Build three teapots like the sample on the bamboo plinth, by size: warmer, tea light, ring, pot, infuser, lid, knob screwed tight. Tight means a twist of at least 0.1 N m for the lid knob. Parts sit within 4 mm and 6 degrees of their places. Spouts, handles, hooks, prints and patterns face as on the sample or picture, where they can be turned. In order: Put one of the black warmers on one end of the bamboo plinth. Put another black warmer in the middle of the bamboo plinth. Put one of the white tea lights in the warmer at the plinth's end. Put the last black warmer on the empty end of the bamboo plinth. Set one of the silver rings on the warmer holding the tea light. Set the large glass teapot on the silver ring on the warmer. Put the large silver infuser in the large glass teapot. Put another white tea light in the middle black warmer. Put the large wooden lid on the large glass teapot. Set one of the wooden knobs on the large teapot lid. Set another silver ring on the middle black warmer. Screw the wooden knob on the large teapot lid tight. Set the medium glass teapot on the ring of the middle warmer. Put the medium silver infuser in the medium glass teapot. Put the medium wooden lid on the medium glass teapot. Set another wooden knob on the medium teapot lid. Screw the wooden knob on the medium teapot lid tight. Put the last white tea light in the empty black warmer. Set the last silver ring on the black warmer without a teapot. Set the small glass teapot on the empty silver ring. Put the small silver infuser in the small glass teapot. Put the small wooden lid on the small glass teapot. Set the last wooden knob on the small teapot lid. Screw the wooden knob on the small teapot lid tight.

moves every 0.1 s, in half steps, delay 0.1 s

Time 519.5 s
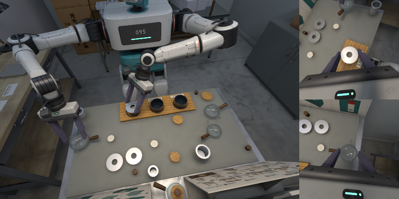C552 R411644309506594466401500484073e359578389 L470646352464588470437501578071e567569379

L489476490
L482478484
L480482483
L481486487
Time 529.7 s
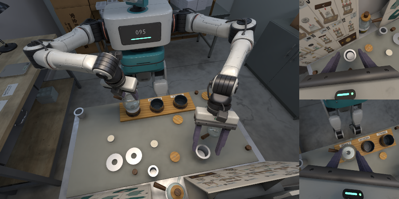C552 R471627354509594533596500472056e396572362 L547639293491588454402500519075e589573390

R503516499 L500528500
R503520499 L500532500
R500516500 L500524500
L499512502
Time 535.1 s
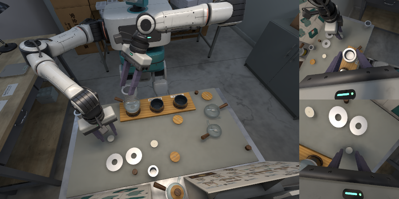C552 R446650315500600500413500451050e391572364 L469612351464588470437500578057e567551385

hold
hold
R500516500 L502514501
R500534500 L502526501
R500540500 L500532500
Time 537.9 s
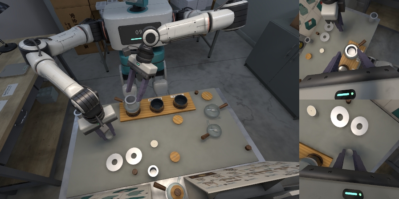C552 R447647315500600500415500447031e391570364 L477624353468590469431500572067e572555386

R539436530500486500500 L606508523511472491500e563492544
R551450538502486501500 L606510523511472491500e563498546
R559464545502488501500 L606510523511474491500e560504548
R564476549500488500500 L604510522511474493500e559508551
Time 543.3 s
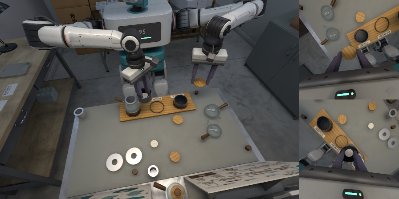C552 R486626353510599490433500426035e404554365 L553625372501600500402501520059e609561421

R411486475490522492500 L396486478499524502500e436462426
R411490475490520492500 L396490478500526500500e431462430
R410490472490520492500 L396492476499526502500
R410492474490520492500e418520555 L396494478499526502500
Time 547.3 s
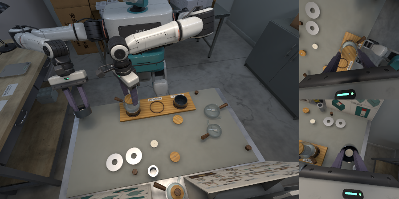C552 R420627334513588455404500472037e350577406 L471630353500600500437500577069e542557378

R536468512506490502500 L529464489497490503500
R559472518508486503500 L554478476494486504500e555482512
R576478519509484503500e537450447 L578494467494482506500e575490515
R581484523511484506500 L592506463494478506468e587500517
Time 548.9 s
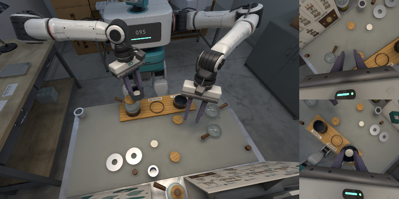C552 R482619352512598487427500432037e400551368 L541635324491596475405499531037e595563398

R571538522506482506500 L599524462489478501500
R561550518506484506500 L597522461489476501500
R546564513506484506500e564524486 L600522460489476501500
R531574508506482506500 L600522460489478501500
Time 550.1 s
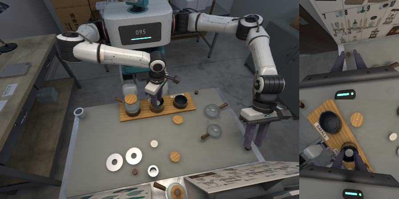C552 R503648358500600500449500414037e429564360 L601648300507589454401500485037e604576405

hold
hold
hold
R501512498 L500516500
R501526498 L501530498
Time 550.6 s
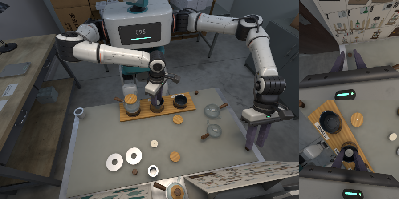C552 R503648358500600500449500414037e429564360 L602648300508588454401500484037e604576405

R500528500 L501536498
R500522500 L498528499
L497516501
R500504500
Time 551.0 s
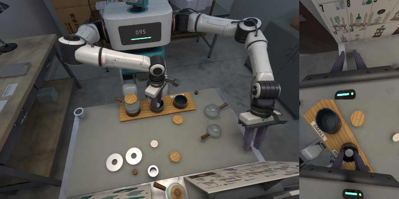C552 R503653358500600500449500414037e430567359 L602655300508588454401500484037e604579404

hold
hold
L500498500500500500478
hold
L500500500
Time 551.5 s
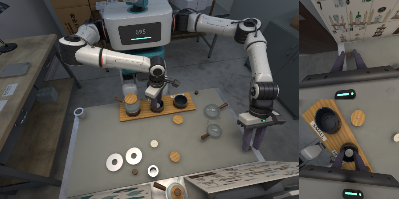C552 R503654358500600500449500414037e430567359 L601655300508588454401500484037e604579404

hold
hold
hold
R500500500500500500495 L502500501500500500493
L502500501500500500504
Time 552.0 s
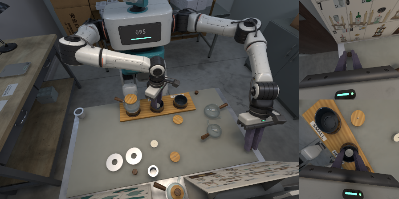C552 R503654358500600500449500414037e430567359 L601655300508588454401500484020e604579404

L500500500
hold
hold
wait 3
R500488500
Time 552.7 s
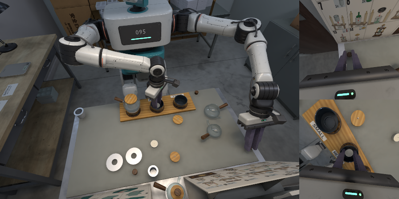C552 R503654358500600500449500414033e430567359 L602655300508588454401500484020e604579404

R500476500
R500470500
R500470500
R500472500
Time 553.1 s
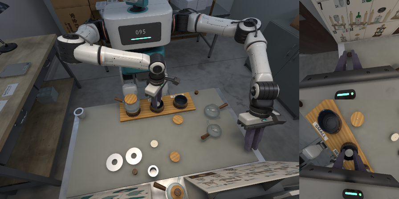C552 R503649358500600500449500414033e429565359 L602655300508588454401500484020e604579404

R500476500
R500486500
hold
hold
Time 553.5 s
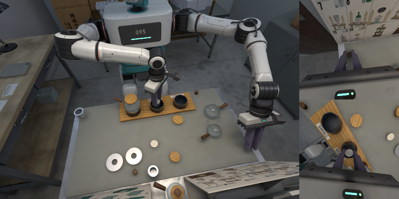C552 R503644358500600500449500414033e429563360 L602655300508588454401500484020e604579404

R500512500
R500524500
R500532500
R500532500
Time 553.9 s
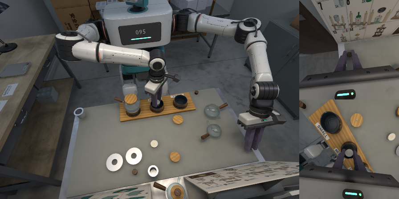C552 R503648358500600500449500414033e429565359 L602655300508588454401500484020e604579404

R500528500
R500522500500500500508
R499512502
R500504500
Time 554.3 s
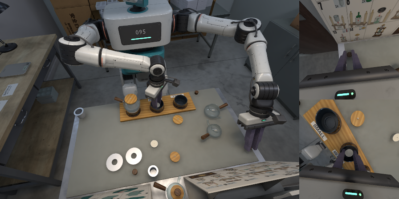C552 R503653358500600500449500414033e430567359 L602655300508588454401500484020e604579404

hold
R500500500500500500495
hold
hold
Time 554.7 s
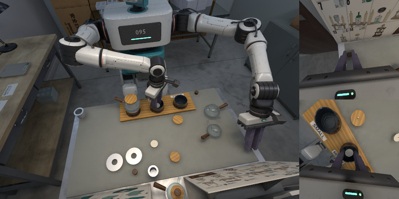C552 R503653358500600500449500414038e430568359 L602655300508588454401500484020e604579404

hold
hold
hold
R500500500500500500506
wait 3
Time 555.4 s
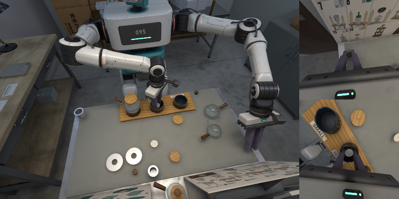C552 R503654358500600500449500414037e430568359 L602655300508588454401500484020e604579404

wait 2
R501500498500500500497
hold
R500500500
hold
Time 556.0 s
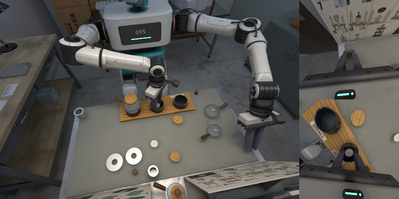C552 R503654358500600500449500414037e430568359 L602655300508588454401500484020e604579404

hold
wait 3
R500488500
R500476500
R500470500
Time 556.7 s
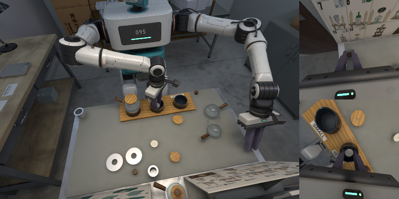C552 R503652358500600500449500414034e430566359 L602655300508588454401500484020e604579404

R500468500
R500470500
R500476500
R500486500
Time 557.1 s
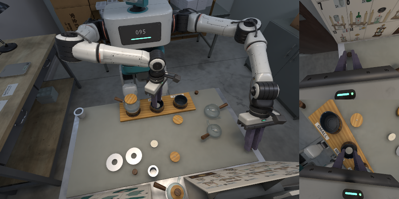C552 R503645358500600500449500414034e429563360 L602655300508588454401500484020e604579404

hold
hold
hold
hold
R499490497498504499500 L500478500500502500500
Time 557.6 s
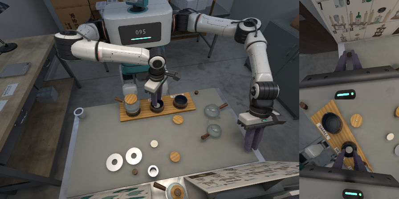C552 R503644358500600500449500414034e429563360 L602655300508588454401500484020e604579404

R497480495499506497500 L498454499500506500500
R489482484499512497500 L493426502500512500500
R480492470499518497540 L485410506500518500500
R473498459497522495540 L471406511500520500500
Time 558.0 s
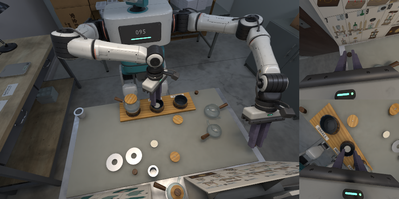C552 R501641355501600499443500418034e427562360 L601643300505588453400500491020e604576406

R469502454496526494540 L454410518500520500500e504464518
R468504451495528496540 L436424527502520501500e504464520
R468506449495528496540 L423438533502520501500
R468506449493528496532 L414454537502520501500
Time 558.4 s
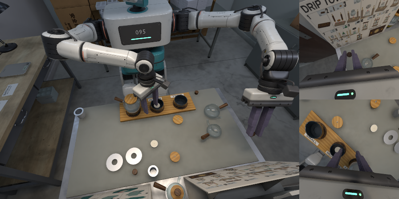C552 R494641345504600496428500430066e419562360 L589625305498588453400500506020e606569410

R466508451493528496500 L406466540500520500500
R468506451493528496500e473496504 L404474542499520502500
R468506449493528496500e475496504 L404480542501520503500
R467506449493528496500 L402484541502520501500
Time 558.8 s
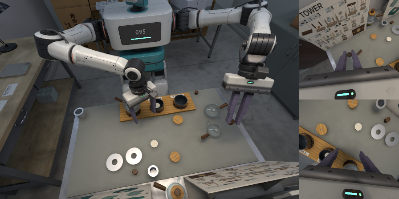C552 R487643334506599490415500447088e412562361 L569618314491588453402500521020e607565413

R467508449495528496500 L399488542502522501500
R467508449494528498500 L401490543502522501500e490484492
R466508451492528499500 L401492543501520503500e487482489
R466508451492528499500 L401494543499520502500e484482486
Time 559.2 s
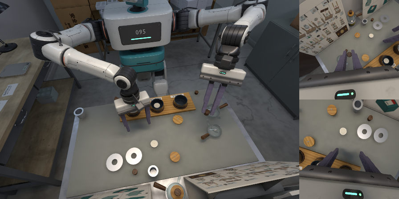C552 R480645323506599484406500467088e408563361 L547615323484588456407500536020e605562412

R466508451492528497500 L401494543500520500500
R466508451492528497500 L401496545502520501500
R464508450492528499500 L401498545502520501500
R466508451494528500500 L401498543499522502500
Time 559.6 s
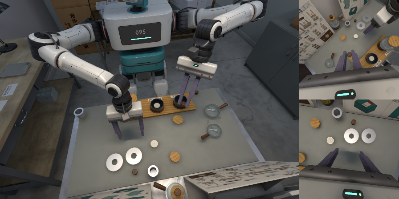C552 R472646312503597478401500488088e405564361 L525614333477588459413500549020e600558408

R466508451494528500500 L401500543499522502500
R464508450491526501500 L401500545500520500500e458476467
R464508450491526501500 L401500545500520500500e452474467
R466508451491528501500 L403500544499520502500e450480466
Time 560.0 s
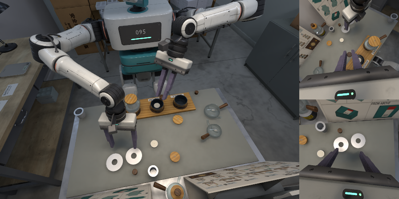C552 R464648301497596472400500509088e405566361 L504614343472588463422501562020e592554401

R466508451493528502500 L403502544501520503500e446484465
R467506455493526502500 L406504542502520501500
R470506463494522500500 L413508540500520500500
R479504470496516501500 L435512531499514502500
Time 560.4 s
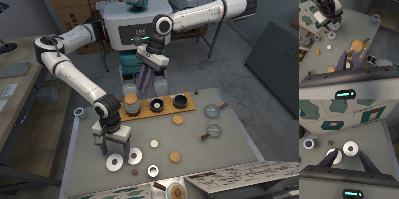C552 R457650291491595469404500529088e408568360 L483615352466589468432500573020e580550393

R486502478497512501500 L458514518499510502500
R494502492497506501500 L480508508
hold
hold
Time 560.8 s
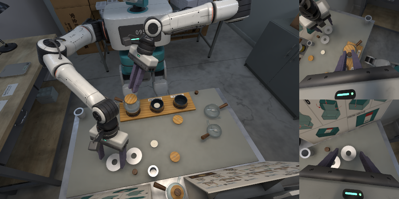C552 R454651287488594468407500536088e410569359 L475617356464588470437500577020e573550389

hold
L500502500
hold
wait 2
R501516498 L491504491
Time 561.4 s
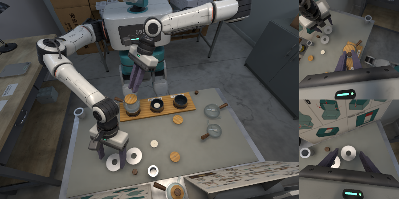C552 R454650287488594468407500536088e409569359 L475617356464588470437500577020e573550389

R499532497 L480508483
R498536499 L477514480
R500526500 L481518481
R502514501 L489516488
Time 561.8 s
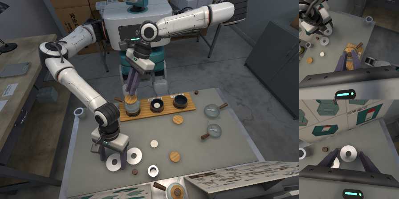C552 R454656287488594468407500536088e410572359 L471619352464588470437500577020e569551387

L496512494
L498510499
L498510499
L500512500
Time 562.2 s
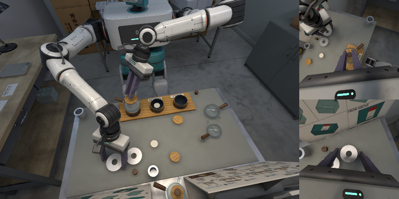C552 R454657287488594468407500536088e410573358 L470622351464588470437500577020e568552385

L500512500
hold
hold
R500500500500500500481 L500504500500500500510
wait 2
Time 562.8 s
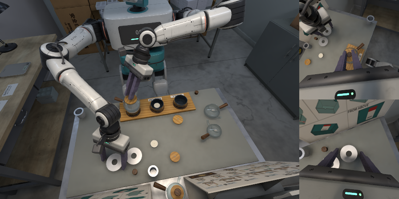C552 R454657287488594468407500536088e410573358 L470624351463588470437500577020e568553385

hold
L500500500
hold
R500500500
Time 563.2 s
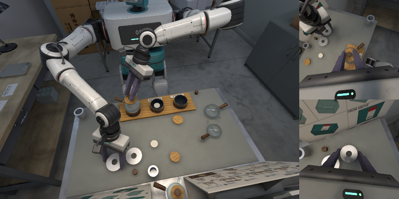C552 R454657287488594468407500536072e410573358 L470624351464588470437500577030e568553385

R500500500500500500496
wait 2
R500478500500496500500 L500482500
R502450501500490500500 L506468500500498500500
R506422508500482500500e483456513 L527472501500492500500e519480519
R513408519500476500500 L551484500500486500500
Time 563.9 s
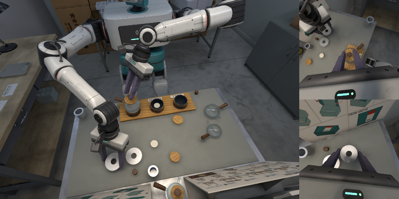C552 R454652287489594467405500532072e409570359 L470621351464588470436500577030e568552385

R523408537502474501500 L575496502502480501500
R534418556502472501500 L592502501502478501500
R544436572500472500500 L602506503501476498500
R548452584500472500500 L602508503501474498500
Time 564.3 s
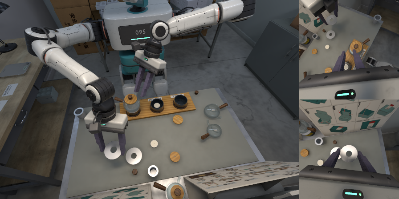C552 R459633295496594466401500513072e403559363 L486619351467588466426499568030e580551393

R552466589502472501500 L601510502501474498500e566508554
R556476592502472501500 L602512503501474498500e561510556
R555482594502472501500 L602510503501474498500e560514560
R555484594503472499500 L602510503500474500500
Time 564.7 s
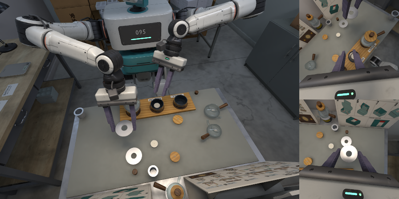C552 R472624317503594465401499489072e400551368 L511621352476588459413500550030e599554408

R555490594503472499500e510480508 L602510503500474500500
R556494597502472501500e519478506 L602512505501474498500
R556500597502472501500e524482504 L602510503501474498500
R557506595500470500500e529486501 L602510503501474498500
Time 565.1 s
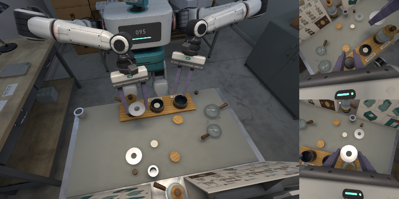C552 R483622335510594467404500470072e403548369 L531623353483588456406499534030e608560419

R555516594501470498500e535492497 L602510503501474498500
R552528589503472499500 L602510505501476498500
R542552571503472499500 L598512503501476498500
R530572550502474501500 L590512503501476498500
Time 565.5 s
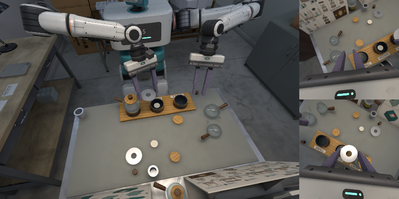C552 R495625355517594470413500450072e410545368 L553625354492588454401499516030e615568434

R515568526500480500500 L569508502500482500500
R505550510500486500500 L546504501500488500500
R501526503 L523502501
L506500500
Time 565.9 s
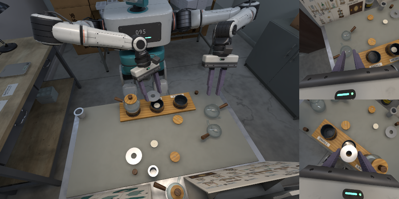C552 R499639363521594473422500437072e415551365 L569627354498588453400499503030e618575443

hold
hold
hold
hold
R505504491505500504500
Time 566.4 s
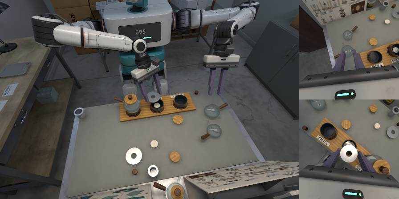C552 R499640362521594473422500437072e415552364 L569627354499588453400500502030e618575443

R511508485508500507500
R516510482512500508500
R516510482512500508500
R514512484510500508500
